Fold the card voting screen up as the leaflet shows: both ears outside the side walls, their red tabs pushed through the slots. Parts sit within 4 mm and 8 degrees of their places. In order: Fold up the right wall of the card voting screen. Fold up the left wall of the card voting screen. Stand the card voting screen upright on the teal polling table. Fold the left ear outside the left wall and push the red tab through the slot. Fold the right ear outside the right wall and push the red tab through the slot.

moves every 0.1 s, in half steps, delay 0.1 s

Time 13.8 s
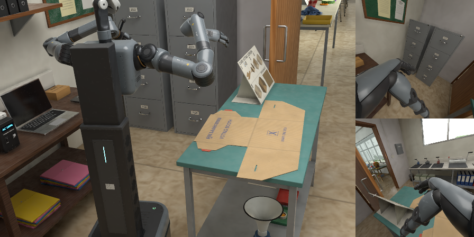C525 R545623772524567570596493474096t517487622i529606623m506607625r482607621e517633665 L424631840572564527540493409096t517513622i529394623m506393625r482393621e314619798

B550497457
L498498496 B545498461
L498498496 B539498467
B533498473
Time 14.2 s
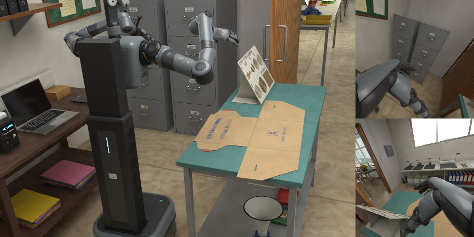C525 R560623773534567566591493460096t517487622i529606623m506607625r482607621e517633672 L451631858575564516526493404096t517513622i529394623m506393625r482393621e338619836

R498498499 B527499479
B521499486
R497498501 L496498499 B513499492
L494498498 B507499495
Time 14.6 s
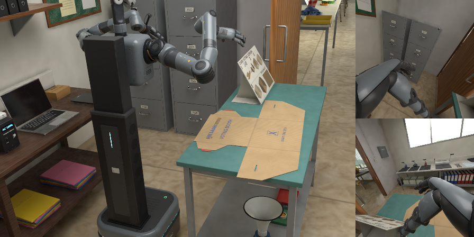C525 R567624773539567563588493454096t517487622i529606623m506607625r482607621e517633675 L464631865576564511520493402096t517513622i529394623m506393625r482393621e347619849

B502499497
B500499492
B499499484
B499499474
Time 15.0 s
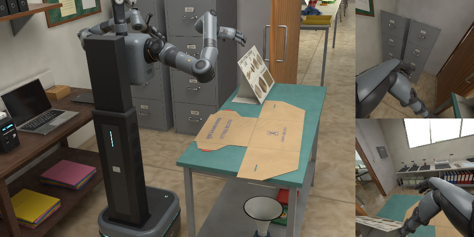C525 R567623773539567563588493453096t517487622i529606623m506607625r482607621e518633675 L464631866576564511520493402096t517513622i529394623m506393625r482393621e348619849

R501502498 L504500501 B500499467
B500499462
B500499457
L499500497 B500499452
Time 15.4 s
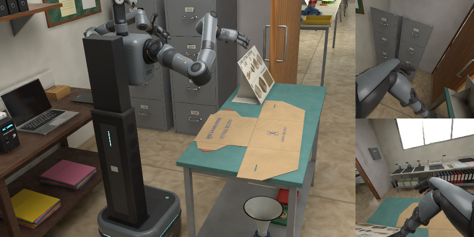C525 R570623759545567560584493446096t517487622i529606623m506607625r482607621e511633666 L476631861577564504511493401096t517513622i529394623m506393625r482393621e358619855

R499498497 B500499445
B499499441
B499499436
L501498498 B499499430
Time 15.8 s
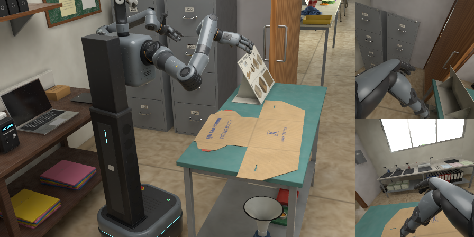C525 R571623731554567551573493432096t517487622i529606623m506607625r482607621e494633647 L497631847576564490493493400096t517513622i529394623m506393625r482393621e383619863

B500499426
B500499423
B499499420
R499500497 B499499419
